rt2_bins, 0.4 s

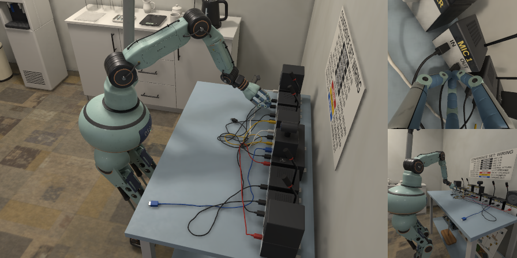R 604 322 51, 82 1 -57, 29 -87 40, 0, tips 0 -9 146, 5 2 147, -7 3 146. Base. Camera 596 -1158 1027, -20 76 -62, 97 25 0

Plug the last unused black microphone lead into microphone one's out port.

0 135 128 129 128 128 128 254 128 129 128 126 126 127 129 127 127 128 128 128
